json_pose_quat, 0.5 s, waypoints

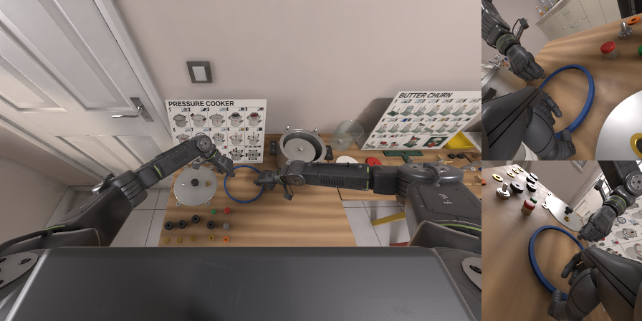R 400 -102 24, 0 0 -100, 34 94 0, 12, tips 14 22 91, 15 57 92, 5 37 63, -8 34 56, -18 33 50. L 461 68 23, 0 0 -100, 34 94 0, 12, tips 14 -22 91, 15 -57 91, 5 -37 63, -8 -34 56, -17 -33 50. Base. Head 0 58. Camera 123 -1 694, 53 0 -85, 0 -100 0
{"right": {"position": [0.400, -0.102, 0.024], "rotation": [0.000, -0.172, -0.985, -0.001], "gripper": 0.012, "thumb": [0.014, 0.022, 0.091], "index": [0.015, 0.057, 0.092], "middle": [0.005, 0.037, 0.063], "ring": [-0.008, 0.034, 0.056], "little": [-0.018, 0.033, 0.050]}, "left": {"position": [0.461, 0.068, 0.023], "rotation": [0.002, -0.171, -0.985, -0.001], "gripper": 0.012, "thumb": [0.014, -0.022, 0.091], "index": [0.015, -0.057, 0.091], "middle": [0.005, -0.037, 0.063], "ring": [-0.008, -0.034, 0.056], "little": [-0.017, -0.033, 0.050]}, "base": [0.000, 0.000, 0.000], "head": [-0.001, 1.012]}

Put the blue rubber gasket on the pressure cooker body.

{"right": {"position": [0.402, -0.104, -0.002], "rotation": [0.000, -0.172, -0.985, 0.000], "middle": [0.005, 0.037, 0.062], "ring": [-0.009, 0.034, 0.055], "little": [-0.017, 0.033, 0.051]}, "left": {"position": [0.462, 0.067, -0.003], "rotation": [-0.001, -0.170, -0.985, -0.002], "index": [0.014, -0.057, 0.092], "ring": [-0.009, -0.034, 0.056], "little": [-0.018, -0.033, 0.050]}}
